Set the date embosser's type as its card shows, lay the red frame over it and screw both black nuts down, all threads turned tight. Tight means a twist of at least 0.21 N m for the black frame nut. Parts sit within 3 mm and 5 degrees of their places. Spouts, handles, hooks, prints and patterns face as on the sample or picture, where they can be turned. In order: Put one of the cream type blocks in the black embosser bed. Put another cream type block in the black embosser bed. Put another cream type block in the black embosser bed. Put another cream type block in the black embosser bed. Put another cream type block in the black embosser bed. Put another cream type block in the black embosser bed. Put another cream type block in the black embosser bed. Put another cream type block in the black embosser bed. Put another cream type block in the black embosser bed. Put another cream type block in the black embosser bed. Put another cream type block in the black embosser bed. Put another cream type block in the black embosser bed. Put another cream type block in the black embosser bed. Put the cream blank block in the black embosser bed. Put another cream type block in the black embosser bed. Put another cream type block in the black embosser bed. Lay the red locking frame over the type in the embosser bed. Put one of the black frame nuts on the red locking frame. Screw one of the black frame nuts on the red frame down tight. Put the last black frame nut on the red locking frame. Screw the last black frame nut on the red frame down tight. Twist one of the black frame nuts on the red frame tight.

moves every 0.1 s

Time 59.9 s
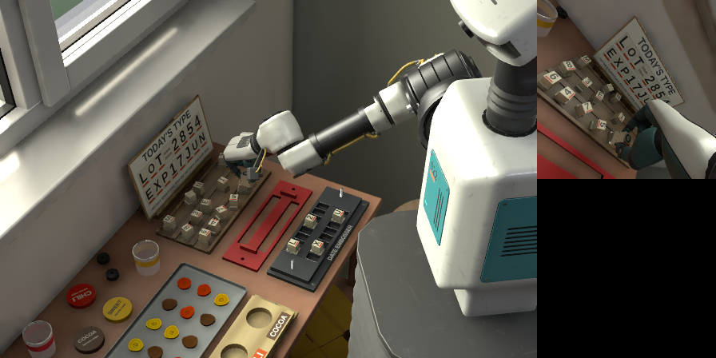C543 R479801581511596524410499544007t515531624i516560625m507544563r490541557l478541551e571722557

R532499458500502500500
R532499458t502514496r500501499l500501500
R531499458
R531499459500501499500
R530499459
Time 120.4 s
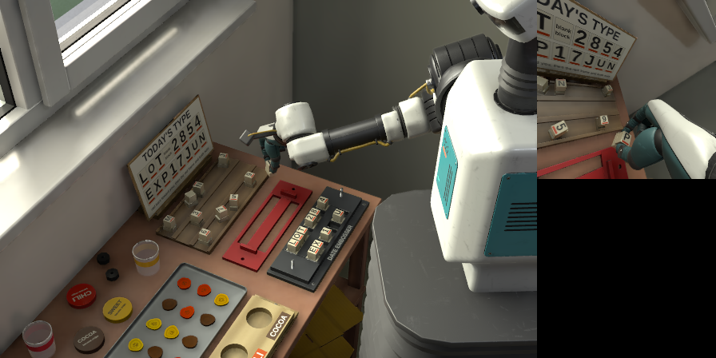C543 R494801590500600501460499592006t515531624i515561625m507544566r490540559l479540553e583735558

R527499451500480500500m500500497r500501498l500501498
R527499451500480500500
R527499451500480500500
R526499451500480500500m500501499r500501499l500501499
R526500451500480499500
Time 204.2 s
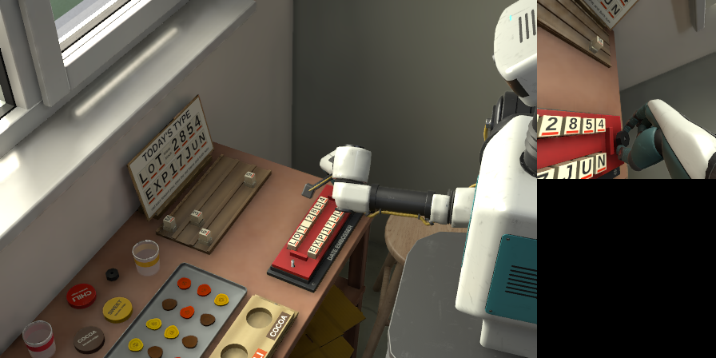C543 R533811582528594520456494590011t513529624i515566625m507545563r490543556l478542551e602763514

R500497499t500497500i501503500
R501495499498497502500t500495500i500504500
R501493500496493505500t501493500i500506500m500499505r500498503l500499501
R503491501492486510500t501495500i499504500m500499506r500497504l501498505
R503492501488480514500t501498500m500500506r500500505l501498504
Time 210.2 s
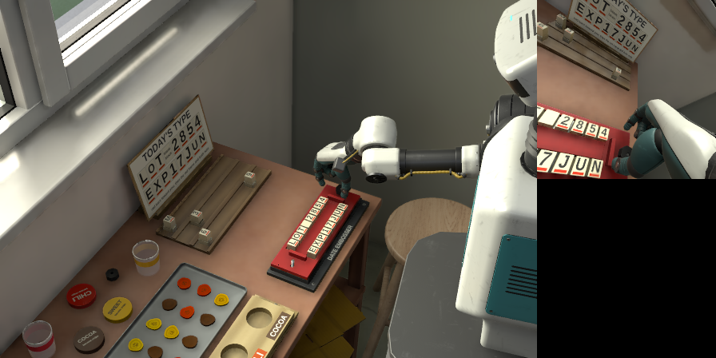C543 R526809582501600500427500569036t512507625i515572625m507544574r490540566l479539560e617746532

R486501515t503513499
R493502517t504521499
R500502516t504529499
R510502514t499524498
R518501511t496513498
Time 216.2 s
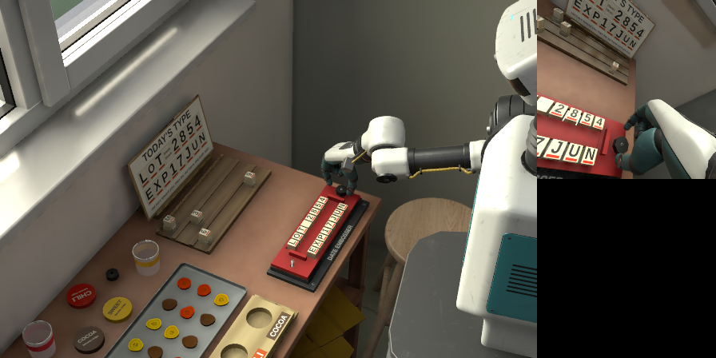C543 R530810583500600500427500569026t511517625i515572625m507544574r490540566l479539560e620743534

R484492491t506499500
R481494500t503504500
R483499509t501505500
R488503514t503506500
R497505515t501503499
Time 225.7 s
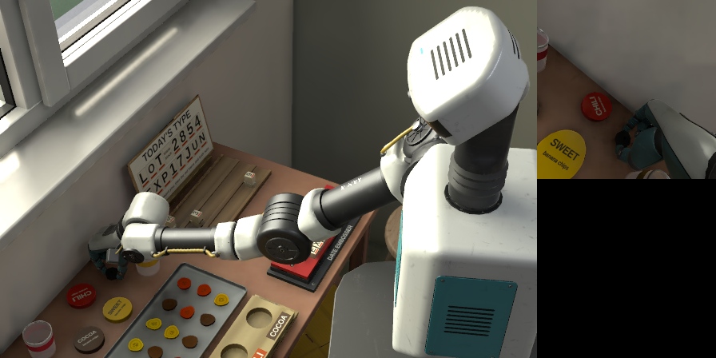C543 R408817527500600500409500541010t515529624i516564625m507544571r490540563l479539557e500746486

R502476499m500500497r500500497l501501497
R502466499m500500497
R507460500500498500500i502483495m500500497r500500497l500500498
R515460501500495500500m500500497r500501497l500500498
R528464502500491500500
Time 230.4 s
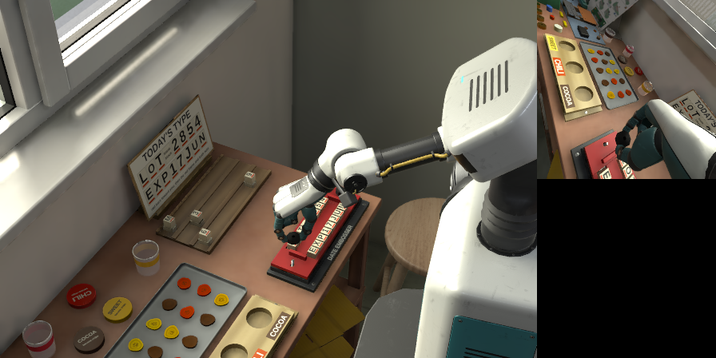C543 R503794528500600500401500485011t515529624i515564625m507545563r490542556l478542551e601718520

R500506498
R500514498
R499522498
R499526498
R499521498
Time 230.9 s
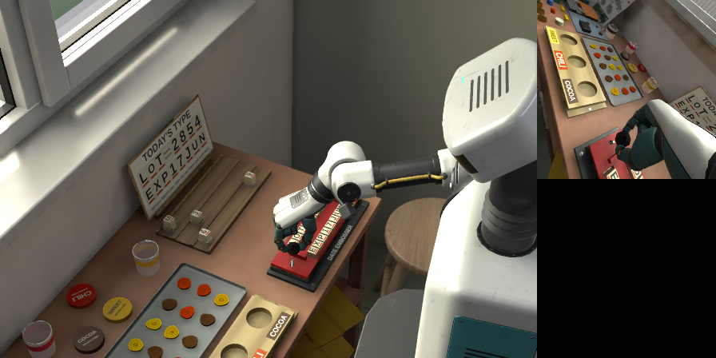C543 R503803528500600499401500485011t515529624i515564625m507545563r490542556l478542551e601733511

R499512498
hold
R500500499
hold
hold
R499499499
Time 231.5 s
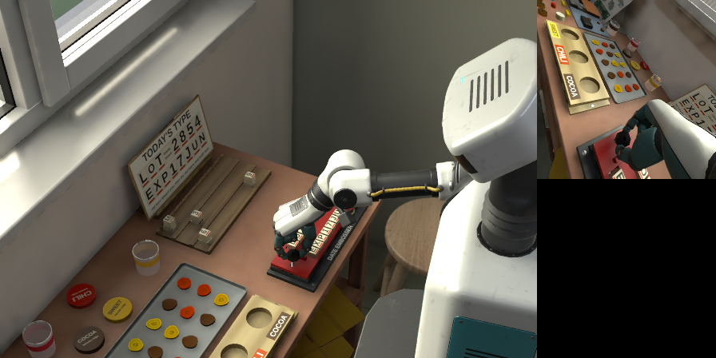C543 R503806527500600500401500485011t515529624i515564625m507545563r490542556l478542551e600737508

hold
hold
R500499499
R500500498
hold
R500500499
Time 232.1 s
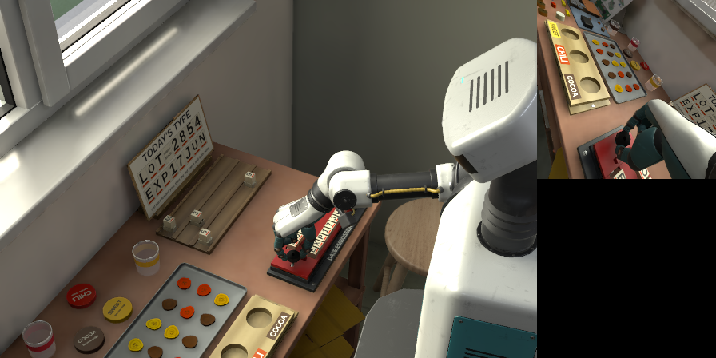C543 R503807527500600500401500485011t515529624i515564625m507545563r490542556l478542551e600738508

R499502499
R499503499
R500502499
hold
R500499499
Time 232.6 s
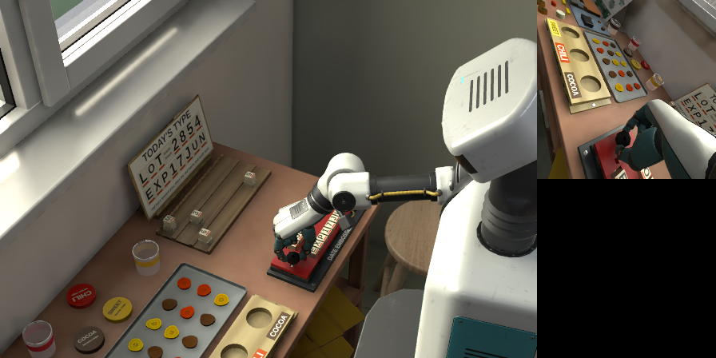C543 R503808527500600500401500485011t515529624i515564625m507545563r490542556l478542551e600739507

hold
hold
R500502499
R499505499
R499505499
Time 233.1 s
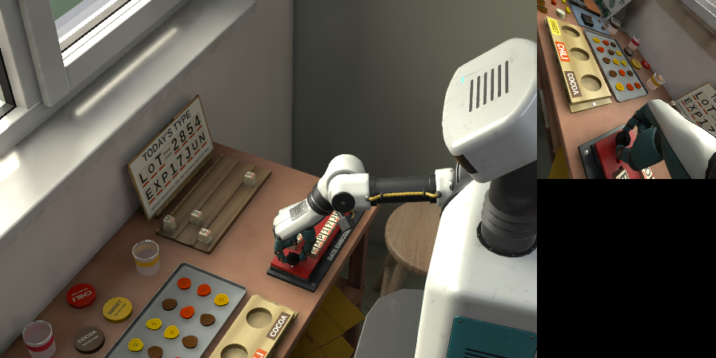C543 R503809527500600500401500485011t515529624i515564625m507545563r490542556l478542551e599741506

R500504499500501500500
R500501500500508500500
R500500499500517500500
R500499498500528500500
R499499498500535500500
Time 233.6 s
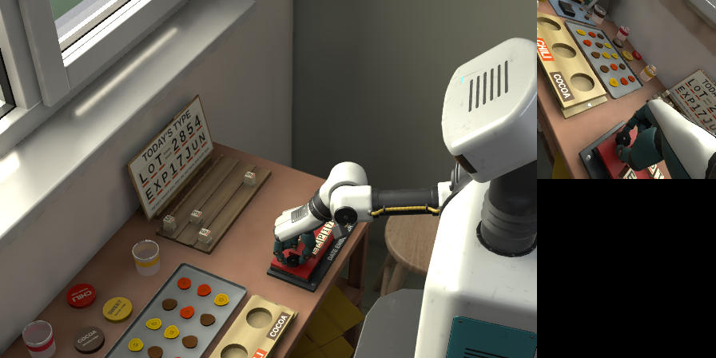C543 R503811527500600499400500507011t514529624i515564625m507545563r490542556l478542551e601745501

R499498499500542500500
R499498499501545500500
R499498499501541500500
R499498499501532500500
R499498499501519500500
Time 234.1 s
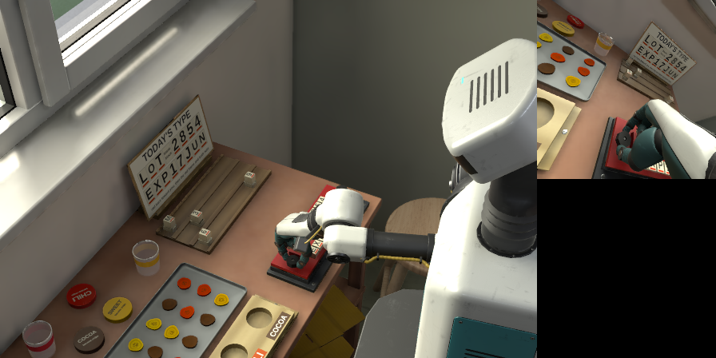C543 R503811527499600499427500568011t513529624i515564625m507545563r490542556l478542551e597759482

hold
R500498499500502500500
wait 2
R499497499t503512497i502488496
Rt501503499i501496499
R499496499t500499500i500501500
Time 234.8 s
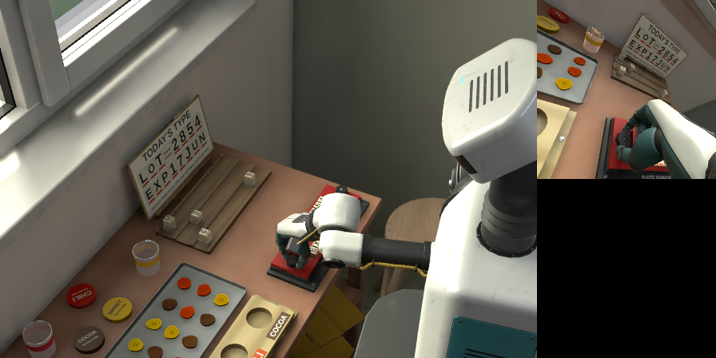C543 R503811527499600500432500574011t513528624i515565625m507545563r490542556l478542551e595761480

Rt500497500i500503500
R500495499500497499500t500495500i500505500m500500501r500500501
R500495499500492499500t501494500i500506500m500499505r500498503l500498504
R500494500500484499500m500498507r500498506l500499503
R500493500500478500500t502498500m500498508r500499504l501498504
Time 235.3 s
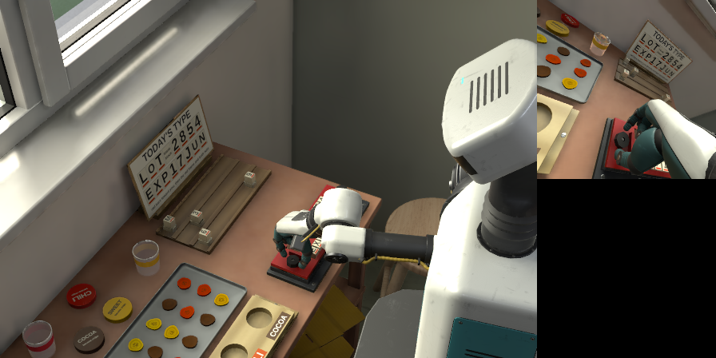C543 R503809527500600500424500565021t514522624i515571625m507544567r490541559l478540554e597758484

R500493500500475500500m499500506l501499504
R500495499500477500500r500500502l501499504
R499497499500486500500m500501502
R500498499500495500500r500500502
Rm500500501r500500502l500500501
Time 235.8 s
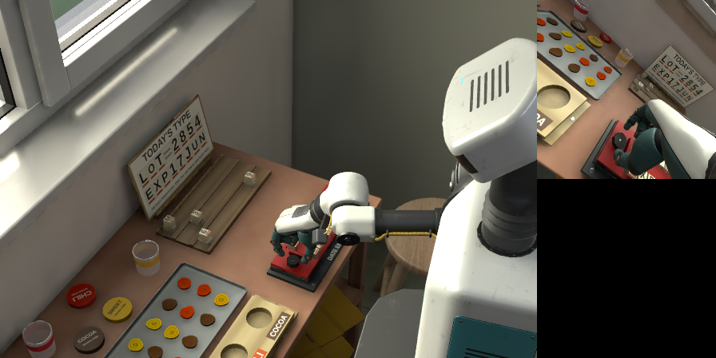C543 R503807527500600500408500540022t515521624i515572625m506544573r490540563l479539559e602750494

Rr500500502
R499499499r500500502
R498500504
R498500513
R498502514
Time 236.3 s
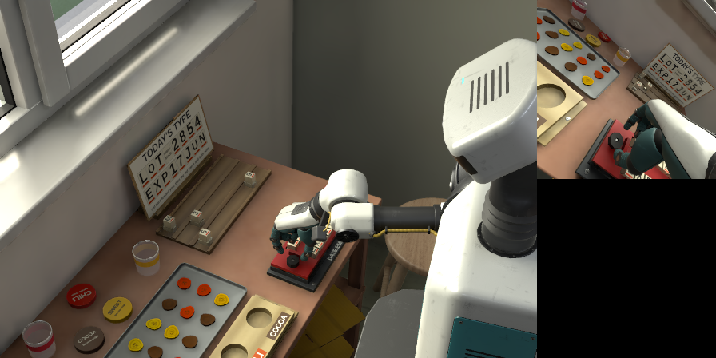C543 R503807530500600500408500540022t515521624i515572625m506544574r490540566l478539559e601749495

R498506505
R497508494
R494504489
R490501488
R485499488
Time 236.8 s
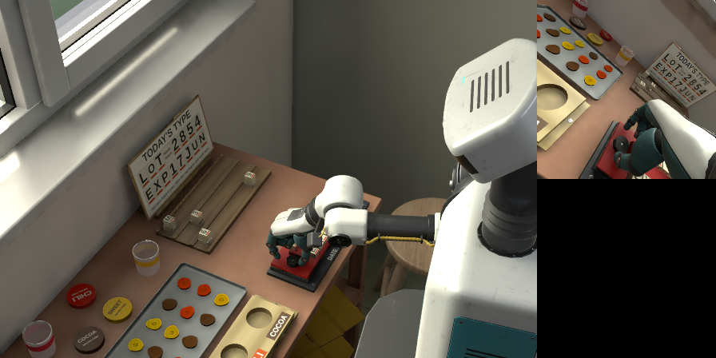C543 R501810528500600500408500540026t513517624i515572625m506544574r490540566l478539559e598753491

R481499493t502503500
R479499501t503506500
R483498511t502510500
R492498518t499512499
R502498522t495511499
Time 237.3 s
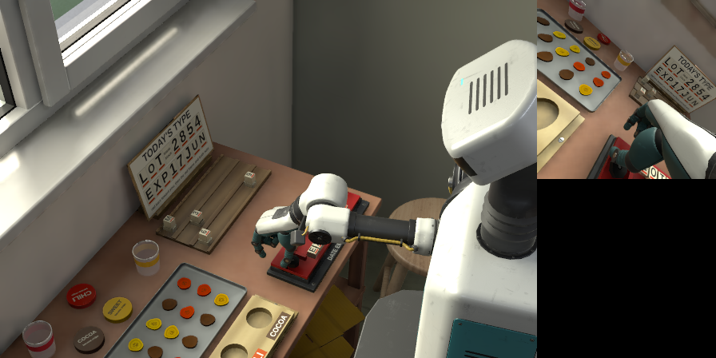C543 R493810530500600500408500540018t522525624i515572625m506544574r490540566l478539559e590758489

R510497520t491506499
R515495512t492500500
R518493502t497496500
R517496492t500494501
R514501486t500494501
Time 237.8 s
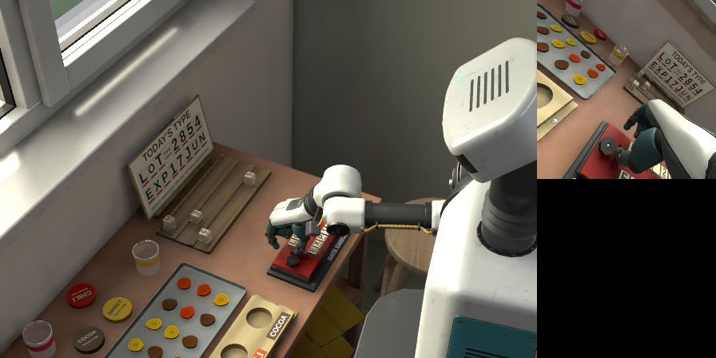C543 R501809533500600500408500540020t514523624i515572625m506544574r490540566l478539559e597751496

R506504483
R499504485
R491502487t501499500
R484500489
R480499493
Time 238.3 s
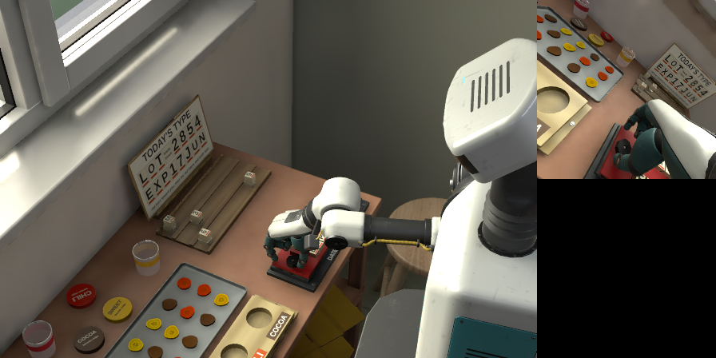C543 R499811527500600500408500540028t513515625i515572625m506544574r490540566l478539559e597755489

R479498501t503506499
R484498511t502509499
R492498519t500512499
R501497522t496511499
R509496520t491507499
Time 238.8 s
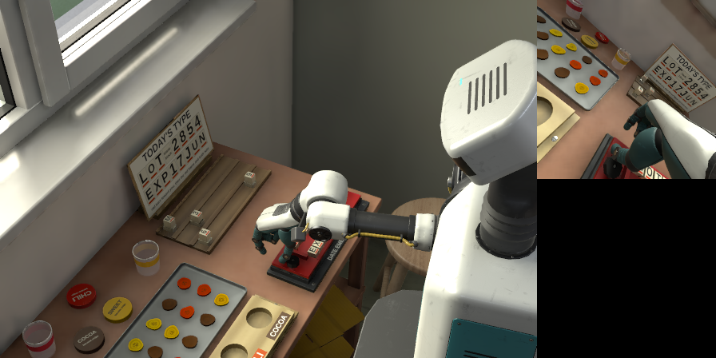C543 R494810533500600500408500540016t520527623i515572625m506544574r490540566l478539559e590757491

R515495512t490500500
R518494503t496497500
R517495493t499495501
R514501486t499494501
R507504483
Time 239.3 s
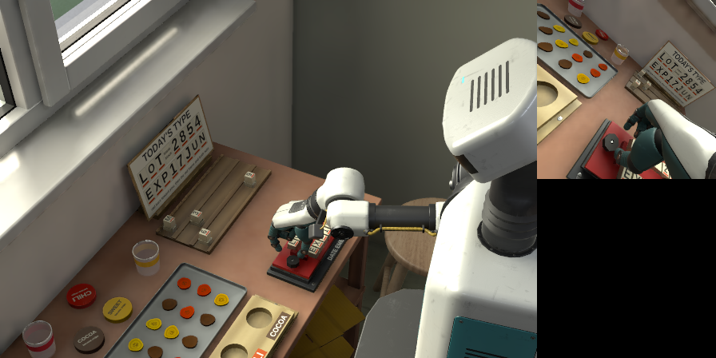C543 R502809531500600500408500540021t514522624i515572625m506544574r490540566l478539559e599750495

R498504485
R490502487
R484500488
R481499493
R479499501t504506500
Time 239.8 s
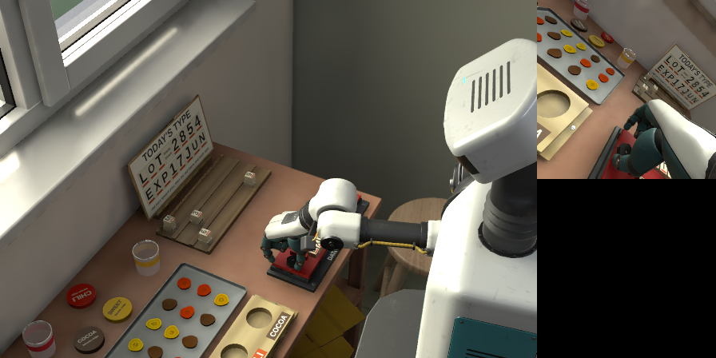C543 R497811526500600500408501540030t515513625i515572625m506544574r490540566l478539559e595757488

R483498511t503509499
R492498519t500512499
R501497522t496512499
R509496520t491507499
R515495512t490500500
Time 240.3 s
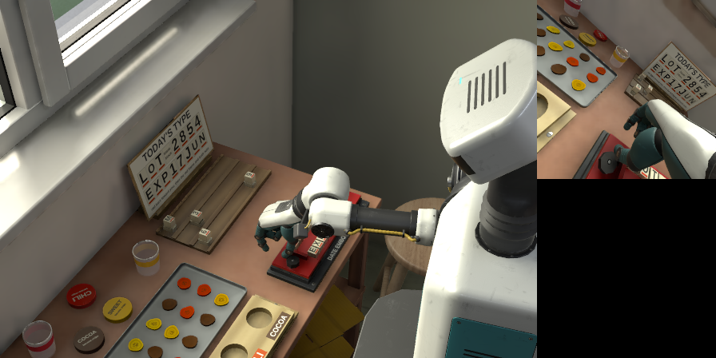C543 R496810535500600500408500540016t516527624i515572625m506544574r490540566l478539559e591755493

R518493502t496496500
R517495493t500495501
R514501486t499493501
R506504483
R498505485
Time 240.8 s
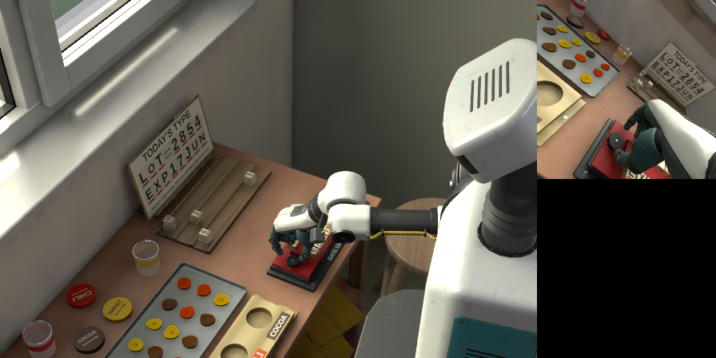C543 R502810530500600500408500540022t514521625i515572625m506544574r490540566l478539559e600751494

R490503488t501500500
R485500489
R481499493
R479498501t503506499
R483498511t502509499
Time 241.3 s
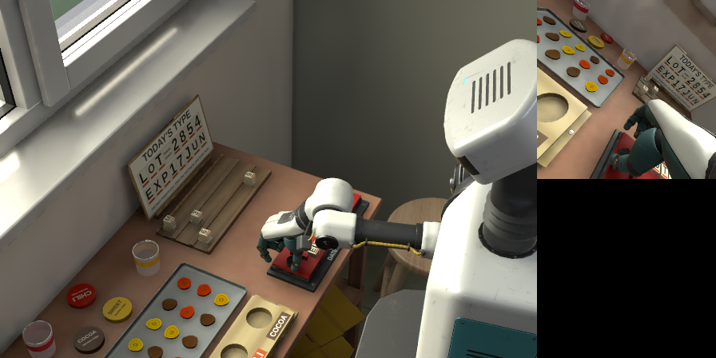C543 R495811527500600499408500540029t519514625i515572625m506544574r490540566l478539559e592758487

R491498519t499512499
R501497522t495512499
R509495520t491507499
R515494512t491500500
R518493502t497496500
